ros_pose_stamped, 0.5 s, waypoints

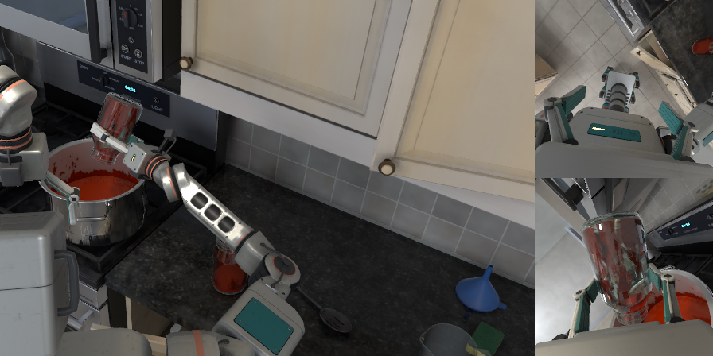R 823 -117 1248, 80 60 4, 52 -67 -53, 95. L 343 11 1368, 0 0 -100, 0 -100 0, 144. Camera -500 -203 2115, 77 -20 -60, -18 -98 10
right_pose: {position: {x: 0.8225, y: -0.1173, z: 1.2480}, orientation: {x: -0.693, y: -0.027, z: -0.594, w: 0.408}}
right_gripper: {position: 0.0951}
left_pose: {position: {x: 0.3429, y: 0.0107, z: 1.3679}, orientation: {x: 1.000, y: 0.000, z: 0.000, w: 0.000}}
left_gripper: {position: 0.1440}

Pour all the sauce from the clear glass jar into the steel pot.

right_pose: {position: {x: 0.8203, y: -0.1159, z: 1.2489}, orientation: {x: -0.690, y: -0.035, z: -0.600, w: 0.403}}
right_gripper: {position: 0.0751}
left_pose: {position: {x: 0.3425, y: 0.0107, z: 1.3680}, orientation: {x: 1.000, y: 0.000, z: 0.000, w: 0.000}}
